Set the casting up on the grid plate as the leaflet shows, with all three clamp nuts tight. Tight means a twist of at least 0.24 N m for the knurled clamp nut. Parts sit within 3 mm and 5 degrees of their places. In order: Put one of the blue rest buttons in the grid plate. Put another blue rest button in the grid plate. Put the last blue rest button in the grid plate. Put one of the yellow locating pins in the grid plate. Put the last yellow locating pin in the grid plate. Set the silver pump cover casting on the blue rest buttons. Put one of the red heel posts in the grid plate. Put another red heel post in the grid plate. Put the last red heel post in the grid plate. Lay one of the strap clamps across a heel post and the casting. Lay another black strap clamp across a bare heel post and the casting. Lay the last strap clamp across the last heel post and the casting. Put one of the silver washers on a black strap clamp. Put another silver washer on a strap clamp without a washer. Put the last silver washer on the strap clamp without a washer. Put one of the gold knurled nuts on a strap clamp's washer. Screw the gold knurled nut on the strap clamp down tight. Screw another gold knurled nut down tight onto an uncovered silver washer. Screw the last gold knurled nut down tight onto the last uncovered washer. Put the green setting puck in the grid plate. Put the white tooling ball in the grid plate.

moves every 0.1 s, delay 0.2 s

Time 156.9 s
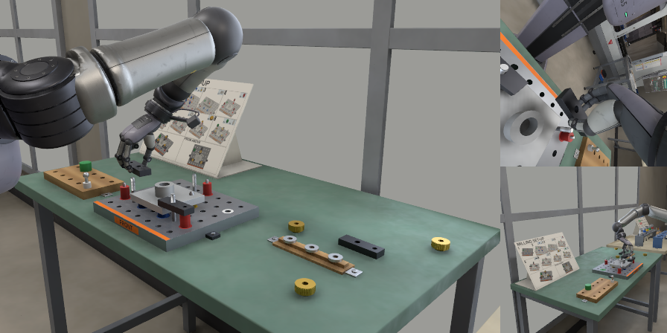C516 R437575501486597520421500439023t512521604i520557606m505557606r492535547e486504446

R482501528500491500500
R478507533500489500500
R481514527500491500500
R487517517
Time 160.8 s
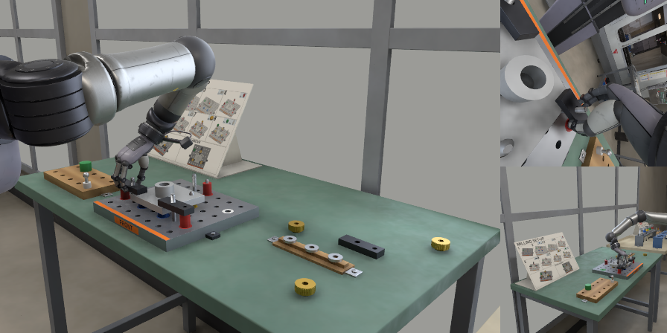C516 R430590512483597517429500429029t512518605i520559606m506559606r492536547e473516461

Rt501499500r500498505
Rm499500500r500498506
Rr500499504
Rm499499500r500500503
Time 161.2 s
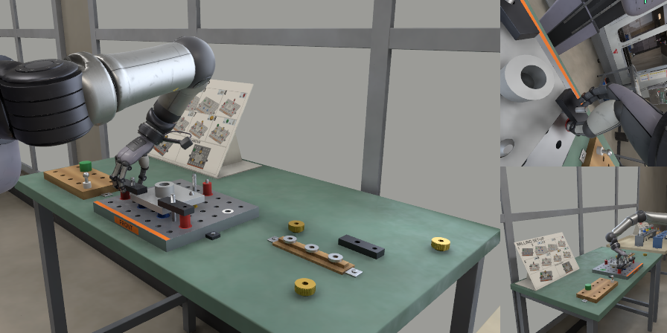C516 R430590512483597517429500429036t512515605i520563606m506564606r492534552e473516461

Rr500500502
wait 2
R500486499
R504472498500503499500
R515460493500512499500
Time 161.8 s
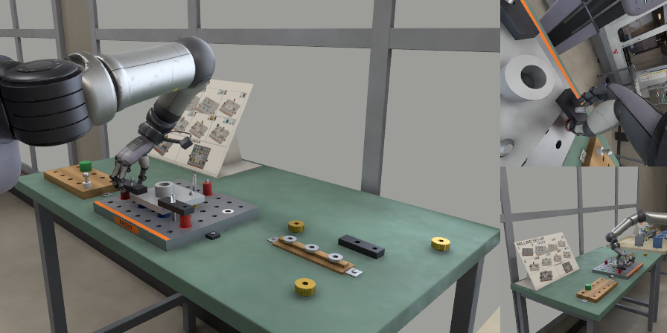C516 R430590512483597517429500429035t512515605i520564606m505563606r492534555e473516461

R529457487499522499500t500499500m500501500
R542466481498531499500
R550478478497537499500
R553490476497540499500
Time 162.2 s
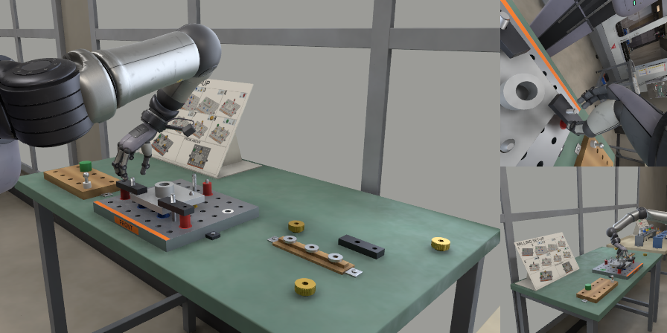C516 R435579510486597519420501439036t512515605i520564606m505564606r492534555e481507452

R555496476497542499500
R555498476496542499500
R556498476496543500500
R555499476496542500500
